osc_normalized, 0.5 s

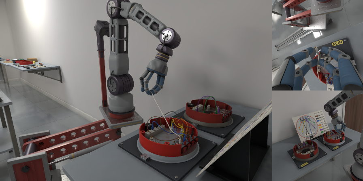R 356 -320 187, -40 4 -92, 92 0 -40, 21, tips 18 -18 147, 18 18 147, -18 6 144, -18 -6 144. Base. Camera 23 -1037 414, 34 90 -27, 93 -36 -2

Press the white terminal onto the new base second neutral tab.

[0.004, -0.006, 0.006, 0.071, 0.001, -0.032, 0.67, 0.000, 0.000, 0.000, 0.000, 0.000, 0.000, 0.000, 0.000, 0.000, 0.000, 0.000, 0.000, 0.000, 0.000, 0.000]
